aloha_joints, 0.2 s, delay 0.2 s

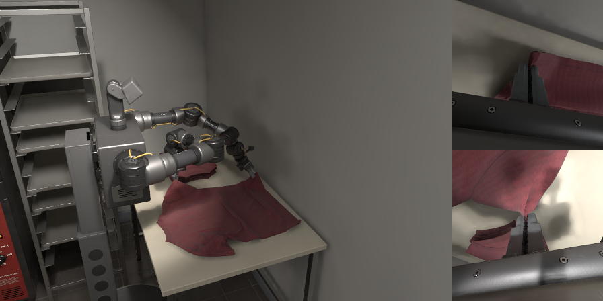R joints 88 -18 -95 108 -71 -20 126, 310 186 130, 8 38 -92, -100 7 -5, 4. L joints 91 14 -119 65 -45 -11 -30, 743 171 73, 51 -3 -86, 8 -99 8, 3. Torso joints 761. Base. Camera -16 -1478 1079, 31 85 -43, 94 -34 1
[1.585, 0.240, -2.074, 1.127, -0.782, -0.193, -0.531, 0.02, 1.534, -0.310, -1.650, 1.884, -1.231, -0.342, 2.201, 0.03, 0.761, 0.000, 0.000, 0.000]

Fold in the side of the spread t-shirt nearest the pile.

[1.591, 0.210, -2.052, 1.137, -0.772, -0.218, -0.503, 0.05, 1.658, -0.158, -1.647, 2.098, -1.220, -0.224, 2.197, 0.05, 0.761, 0.000, 0.000, 0.000]
